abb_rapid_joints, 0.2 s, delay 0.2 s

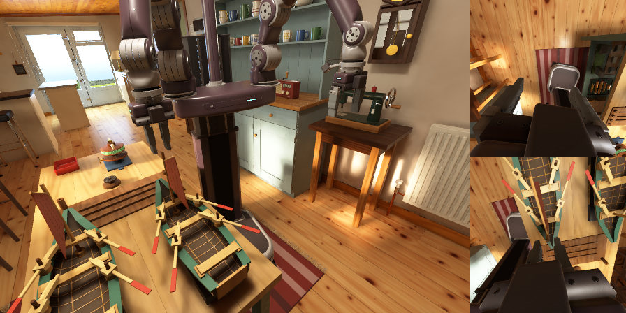R joints 24 11 22 120 0 26 -35, 335 -309 293, 0 0 -100, 21 -98 0, 26. L joints 16 16 24 105 0 36 -16, 404 288 309, 0 0 -100, 0 -100 0, 94. Torso joints 828. Base. Camera 899 -326 519, -82 34 -46, 41 91 -6
T_ROB_R: MoveAbsJ [23.5,11.5,22.4,120.2,-0.3,25.7,-35.2], vmax, fine, tool0;
T_ROB_R: g_MoveTo 26.4;
T_ROB_L: MoveAbsJ [16.1,15.5,23.6,104.8,0.0,36.2,-16.1], vmax, fine, tool0;
T_ROB_L: g_MoveTo 94.0;
Set_torso [828.1];
Set_base [0.0,0.0,0.0];

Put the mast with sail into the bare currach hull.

T_ROB_R: MoveAbsJ [28.0,-1.3,20.2,130.0,-0.3,31.1,-40.6], vmax, fine, tool0;
T_ROB_R: g_MoveTo 60.7;
Set_base [0.2,0.2,0.0];
